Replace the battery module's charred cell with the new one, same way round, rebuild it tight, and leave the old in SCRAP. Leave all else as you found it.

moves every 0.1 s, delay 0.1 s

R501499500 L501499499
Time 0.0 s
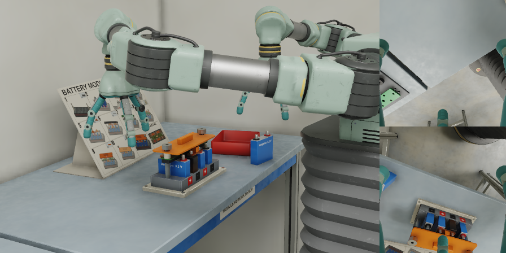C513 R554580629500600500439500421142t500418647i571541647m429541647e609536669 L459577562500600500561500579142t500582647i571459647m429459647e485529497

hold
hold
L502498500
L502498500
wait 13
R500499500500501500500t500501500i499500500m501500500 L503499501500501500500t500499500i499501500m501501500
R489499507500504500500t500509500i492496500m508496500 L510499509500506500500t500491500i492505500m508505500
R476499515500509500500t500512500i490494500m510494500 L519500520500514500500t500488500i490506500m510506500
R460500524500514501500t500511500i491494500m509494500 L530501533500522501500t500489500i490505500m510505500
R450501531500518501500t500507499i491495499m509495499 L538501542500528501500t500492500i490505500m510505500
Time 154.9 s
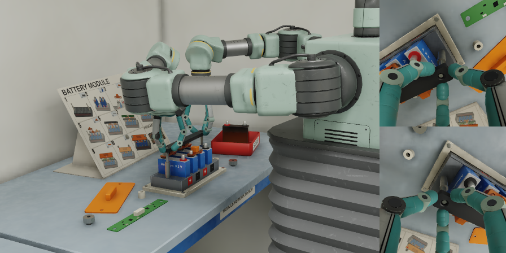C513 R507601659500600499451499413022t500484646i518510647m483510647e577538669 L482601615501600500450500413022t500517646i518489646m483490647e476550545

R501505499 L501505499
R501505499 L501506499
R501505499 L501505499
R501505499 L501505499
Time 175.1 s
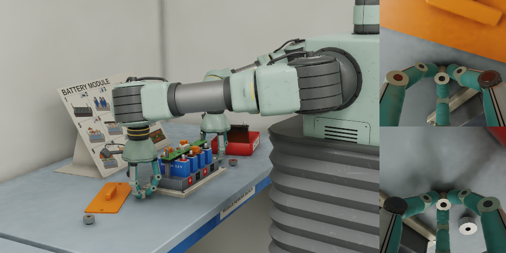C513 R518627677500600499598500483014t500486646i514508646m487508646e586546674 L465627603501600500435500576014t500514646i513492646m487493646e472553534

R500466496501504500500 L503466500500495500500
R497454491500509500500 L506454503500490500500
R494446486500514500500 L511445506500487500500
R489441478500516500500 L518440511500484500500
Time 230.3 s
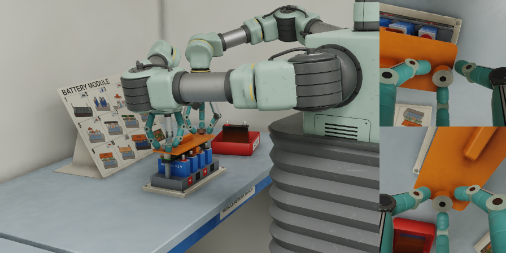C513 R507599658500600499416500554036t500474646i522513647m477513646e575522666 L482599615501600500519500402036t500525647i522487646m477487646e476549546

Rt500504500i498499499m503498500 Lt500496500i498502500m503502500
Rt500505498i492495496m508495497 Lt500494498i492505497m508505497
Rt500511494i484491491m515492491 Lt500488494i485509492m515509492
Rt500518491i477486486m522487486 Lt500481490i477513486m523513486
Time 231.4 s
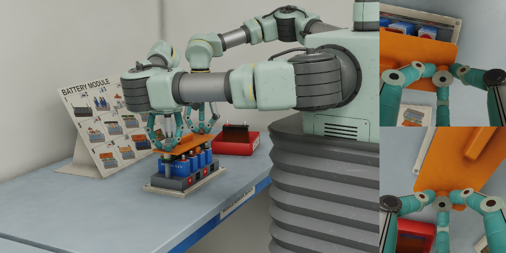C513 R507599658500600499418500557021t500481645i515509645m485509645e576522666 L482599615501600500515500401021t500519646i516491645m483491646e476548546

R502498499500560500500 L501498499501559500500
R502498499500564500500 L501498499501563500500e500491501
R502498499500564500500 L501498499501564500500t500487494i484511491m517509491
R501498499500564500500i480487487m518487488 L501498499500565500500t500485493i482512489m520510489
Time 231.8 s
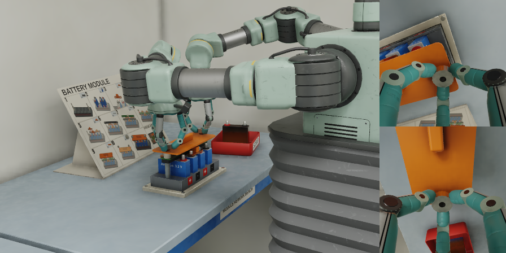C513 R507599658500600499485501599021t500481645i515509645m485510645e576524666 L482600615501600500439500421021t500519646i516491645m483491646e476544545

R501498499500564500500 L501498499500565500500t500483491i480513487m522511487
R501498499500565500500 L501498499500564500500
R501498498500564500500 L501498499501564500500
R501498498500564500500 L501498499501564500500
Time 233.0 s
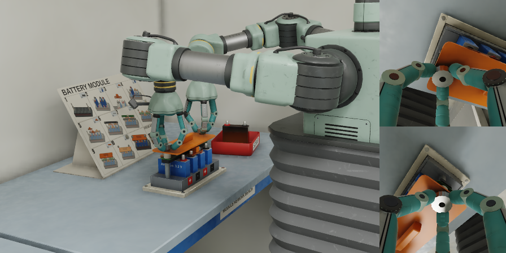C513 R507599658499600500584500445021t500481645i515509645m484509645e577529668 L482600615500600500482500598021t500518645i516491645m484491645e476531545

R501498500500564500500i481486487m518486488 L501498499500565500500
R501498500500564500500e497512500 L501498499500565500500
R501498500500564500500 L501498499500564500500
R501498500500564500500 L501498499500564499500e502498503
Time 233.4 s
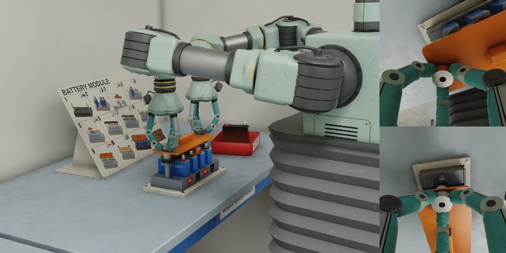C513 R507599658500600500519500402021t500481645i515509645m484509645e577532668 L482600615500600500558500581021t500518645i516491645m484491645e477528546

R501498501500564500500 L501498499500564499500
R501498501500565500500 L501498499501564499500
R502498501500565500500 L501498499501564500500t500484492i480514487m521512487
R502498501500565500500 L501498499501564500500
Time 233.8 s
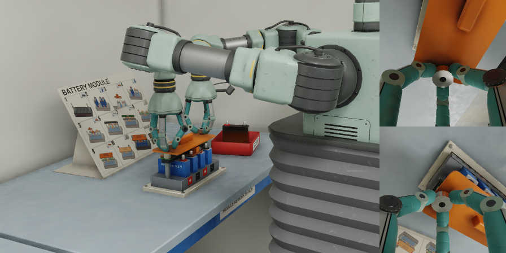C513 R507599658500600500435500424021t500481645i515509645m484509645e577535669 L482600615501600500600499506021t500518645i516491645m484491645e477526546

R502498501500564500500 L501498499500564500500
R502498500500559500500 L501498499500559500500
R503498500500540500500 L501498499500540500500
L501498499500519500500
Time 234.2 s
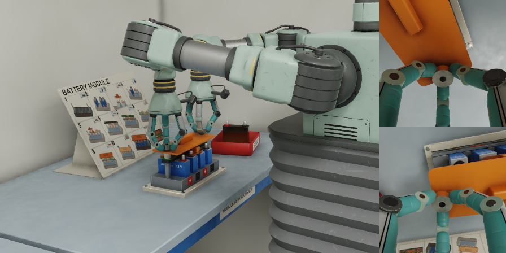C513 R507599658500600500402500480021t500481645i515509645m484509645e577539669 L482600615501600500582499443021t500519646i516491645m484491645e478524547

R503498500500505500500 Lt500489495i487510492m514508492
Ri481485487
hold
R502498499 Lm514507493
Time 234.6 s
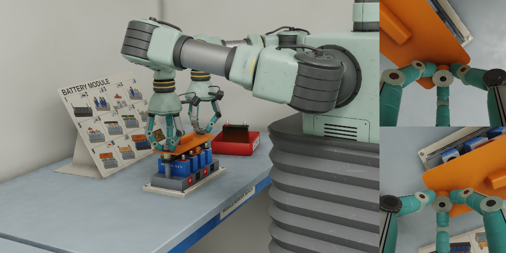C513 R507599658500600499401499490021t500481645i515509645m484509645e577539669 L482600615501600500577499436021t500519646i516492645m484491646e478524547

hold
Rm517485489
hold
Rt500514493i484488490m514488491 Lt500490496i489508494m511506494
Rt500505498i494495497m506495497 Lt500496499i496503498m504502498
Rt500499500i501500500m500501500 Lt500501500i501500500m499500500
Rt500498500i502501500m499501500 Lt500502500i502499500m498499500
R502499499t500497500i502501500m498501500 Lt500503500i502499500m498499500
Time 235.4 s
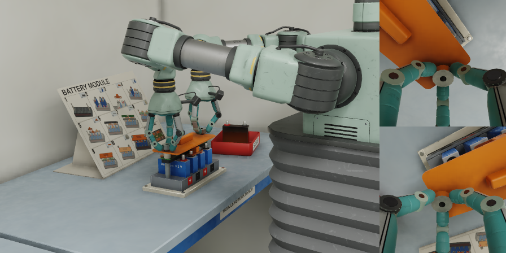C513 R507599658499600499401499490025t500479646i517510646m483511646e577539669 L482600615501600500577499436025t500521646i518491646m482490646e478524547

Rt500496500i503501500m497501500 Lt500504500i503498500m497498500
Rt500498500 Lt500504500i504497500m496498500
Rt500499500 Lt500503500i504497501m496498501
Rt500499500i503501500m498501500 Lt500502500
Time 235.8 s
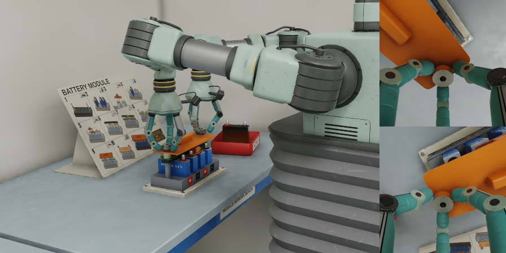C513 R507599658500600499401500489030t500476646i520511646m480511646e577539669 L482600615501600500577499436033t500525646i521489646m479488646e478524547

Rt500498500i503502500m497501500 Lm499499500
Rt500498501i503502501 Lt500501500i501499500m499499500
Rt500498501m498501501
R501498499500498500500 L501498499500498500500
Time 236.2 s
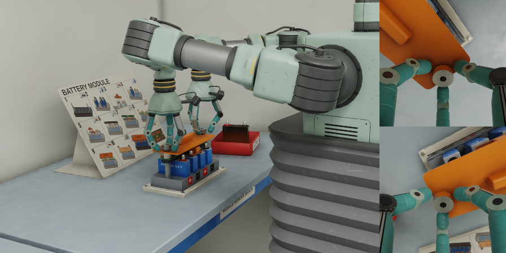C513 R507599658500600499401500489036t500474646i523513646m477513646e577539669 L482600615501600499577499436037t500527646i523487646m477487646e478524547

R501498499500480500500 L501498499500480500500
R501498500500458500500 L501498499500459500500
R502499500500442500500 L501499498500442501500
R502499499500437501500 L501499498500437501500
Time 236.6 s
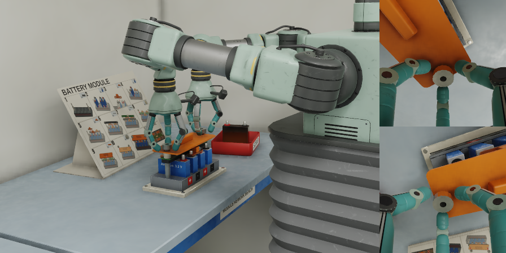C513 R507599658500600499413500450037t500474647i523513647m477513647e577537669 L482600615501600499596499471038t500527646i523487646m477487646e478525547

R501498499500436501500 L501499499500436500500
R501498499501436501500 L501499499500436500500
R501498499501436500500 L501499499500436500500
R501499498501436500500 L501499498500436500500
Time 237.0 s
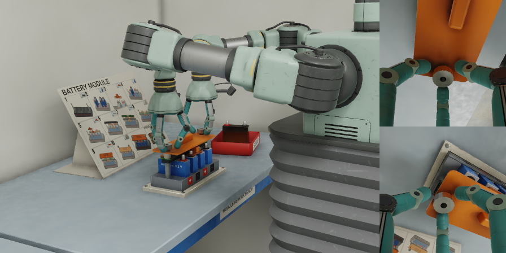C513 R507599659499600500475499403037t500474647i523513647m477513647e578533669 L482600615501600500587500549038t500527646i523487646m477487646e477527546

R501499498500436500500 L501498499500436500500
R501499499500436500500 L501499498499436500500
R501498499500436500500 L501499499499436501500
R501498499500436500500 L501499499499436501500
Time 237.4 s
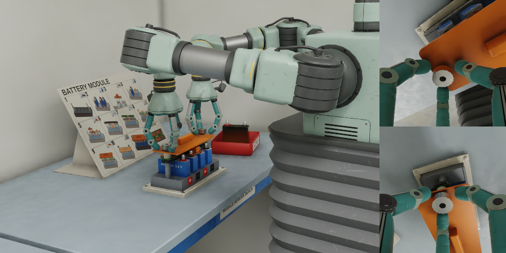C513 R507599658500600499543500410037t500474647i523513647m477513647e577530668 L482600615501600500536500593038t500527646i523487646m477487646e477529546

R501498499500436501500 L501498499500436501500e499513502
R501498499500436501500 L501498499500436500500
R501499499501436501500 L501499498500436500500
R501499499501436500500 L501499499500436500500
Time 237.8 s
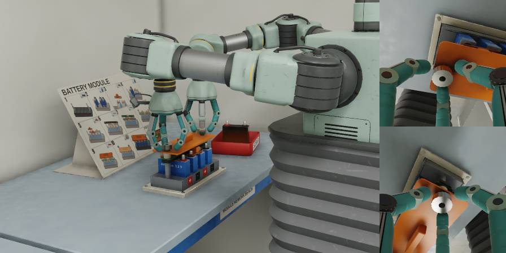C513 R507599658499600499595500468037t500474647i523513647m477513647e577528668 L482600615501600499458501591038t500527646i523487646m477487646e476533545

R501499499501436500500 L501499499500436501500
R501498499500436500500 L501499499500436500500
R501498499500436500500 L501499499499436500500
R501498499500436500500 L501499499500435500500
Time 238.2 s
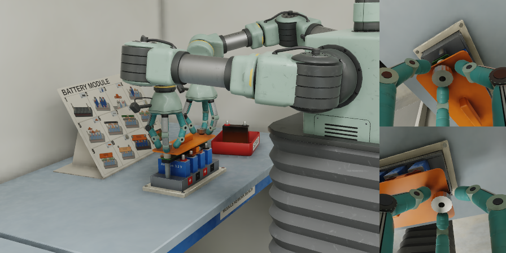C513 R507599658500600500589501545037t500474647i523513647m477513647e577526667 L482600615501600500406501533038t500527646i523487646m477487646e476536545

R501499499500436500500 L501499499499435500500
R501499499500436500500 L500498499500436501500
R501499499500435501500 L500499499500436500500
R501498499500435501500 L501499498500436500500
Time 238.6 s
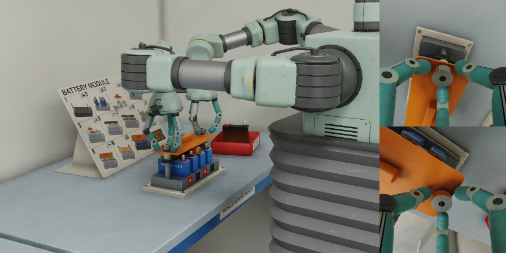C513 R507599658500600499530501596037t500474647i523513647m477513647e576524667 L482600616500600500411500455038t500527646i523487646m477487646e475540545

R501498499500436500500 L501499498500436500500
R501498498501436500500 L501499499499436500500
R501499499501436500500 L501499499499436500500e503517505
R501499499500438500500 L501499499499438500500
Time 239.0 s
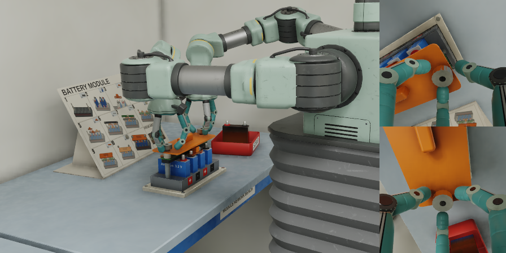C513 R507599658500600500452500588037t500474647i523513647m477513647e576523666 L482600615501600500470500405038t500527646i523487646m477487646e476545545

R501499499500456500500 L502498499500456500500
hold
R501499499500494500500 L501499499
L501499499500499500500
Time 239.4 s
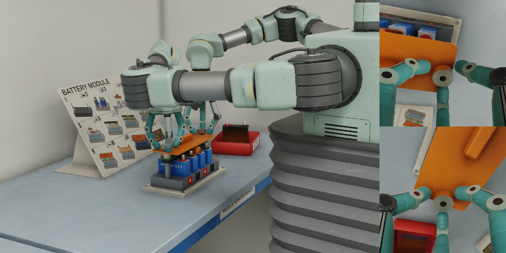C513 R507599658499600500416500555037t500474647i523513647m477513647e576522666 L482599615501600500519500402038t500527646i523487646m477487646e476548545

hold
hold
Rt500503500i497498500m504498500 Lt500497500i498501500m503501500
Rt500511500i490494500m510495500 Lt500489500i490505500m510506500
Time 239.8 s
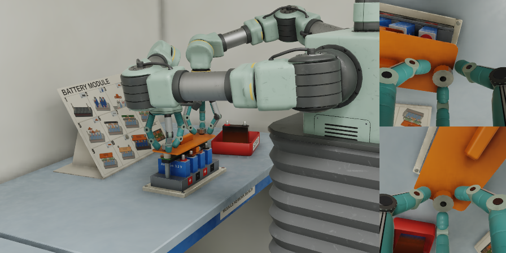C513 R507599658500600499416500554036t500474647i523513647m477513647e576522666 L482600616501600500519499402037t500526646i523487646m477487647e476548546

Rt500505499i494496498m507496498 Lt500496499i495503498m505503498
Rt500502500i498499500m502499500 Lt500499500i499501500m501501500
Rt500503499i496498498m503498499 Li497502500m501500500
Rt500511496i486492494m513493494 Li498501501m499499500
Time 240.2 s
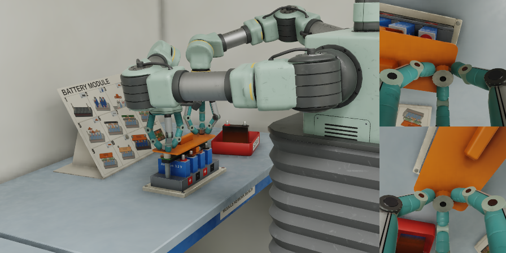C513 R507600658500600499416500554024t500480646i518511647m484509647e576522666 L482600616501600500519499402026t500522647i517490646m482489647e476548546

Rt500518492i478487488m521488488 Li496502500
Rt500515493i480488489m518489489 Lt500497499i496502498m504502498
Rt500513494i482489490m516490491 Lt500492497i490505495m511506496
Ri483489490 Lt500491496i490506494m512507495
Lt500490496i488507493m513507494
Lt500489495i485508492m514508493
Lt500488495i484509491m515509492
hold
R502498499500502500500 L501498498500503500500
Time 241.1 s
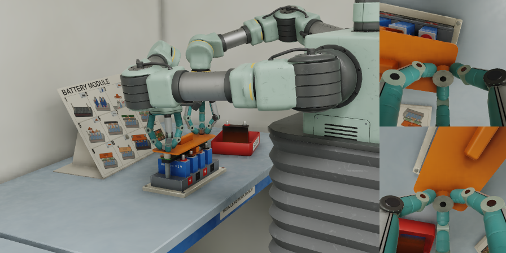C513 R507600658500600499416500554021t500481646i517510646m485509646e576522666 L482600616501600500519499402021t500519646i516491646m484491645e476548546

R502498499500520500500 L501498499500520500500
R501498499500542500500 L501498499500542500500
R501498499500558500500 L501498499501558500500m516507492
R501498499500563500500 L501498498501563500500
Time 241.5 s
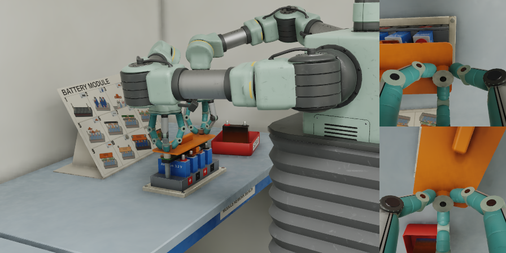C513 R507600658500600499445501583021t500481646i517509646m486509646e576523666 L482600616501600499478500402021t500519646i515491646m483491645e476545545

R501498499500564500500t500516492i480488488m517488489 L501498498501564500500t500487494i483511490m519508490
R501498499500564500500t500517491i478487487m519487488 L501498499500564500500t500485493i480512488m521510489
R501498499501564500500t500519490i476486485m521486486 L501498499500564500500t500483492i478514486m523511487
R501497499501564500500 L501498499500564500500
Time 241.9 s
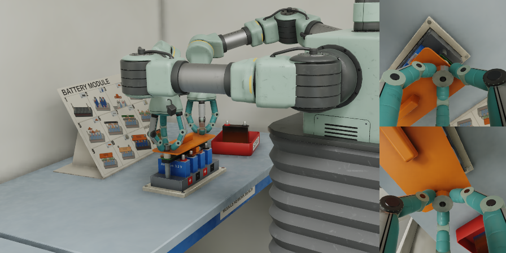C513 R507600658500600499530501595020t500481646i517509646m486509646e576524667 L482600615500600499410500456021t500519646i515491646m484491645e476540545

R500497499500564500500t500520490 L501498499501564500500
R500497499500564500500 L501498499501564500500
R500497499500564500500 L501498499501564500500
R500497500500565500500 L500498499500564500500
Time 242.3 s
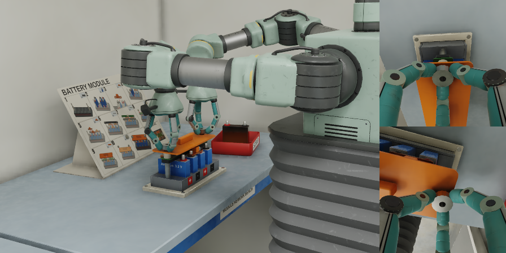C513 R507600658500600499589500545020t500481646i516509646m486509646e576526667 L482600615500600500406500534020t500519646i516491646m484491645e476535545

R500497500500565500500 L500498499500564500500
R500497500501565500500 L501498499500564500500
R501497500501564500500 L501498499501564500500
R501497500500564500500 L501498499501565500500
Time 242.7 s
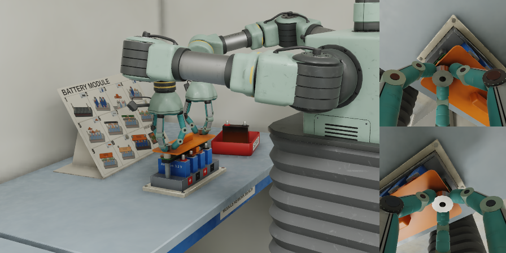C513 R507600658500600500597500476020t500481646i516509646m485509646e576528667 L482600615500600500450501586020t500518646i516491646m484491646e476532546

R501497500500564500500 L500498499500565500500t500489494i483511490m518507490
R501497500500562500500 L501498499500562500500
R501497500500545500500m521485486 L501498499500544500500t500487494i482512489m521508489
Lt500485493i480514487m523509487
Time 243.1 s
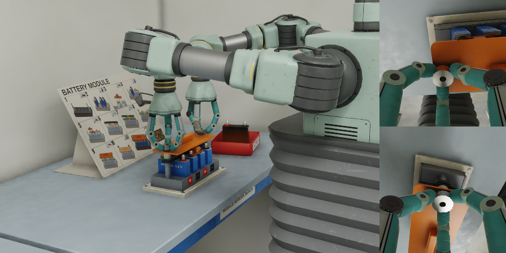C513 R507600658499600499556500417020t500482646i517509646m486509646e577530668 L482600615500600500521500598021t500519645i515490646m484491646e477529546

Lt500487494i482513489m521508489
L501498499500501500500t500485493i480514487m523509487
Rm520484486 Lt500484492i479514486m524510486
hold
R502497500500501500500t500522488i473485482m523482482 L501498499500501500500t500481490i476516483m528512482
